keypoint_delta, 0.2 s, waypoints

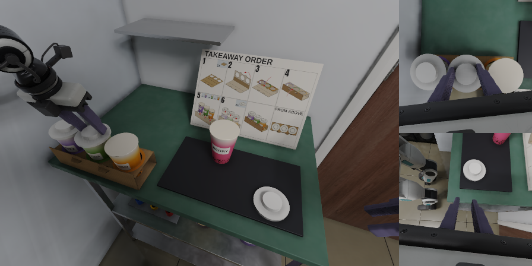R 346 366 139, -45 87 21, 42 0 91, 30. L -314 354 393, 5 95 30, 99 0 -17, 54. Base. Head 14 44. Camera 509, 0 69 73, 100 0 0

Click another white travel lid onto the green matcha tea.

R500501500 L500502500522500496478500503 B500500500 E499500
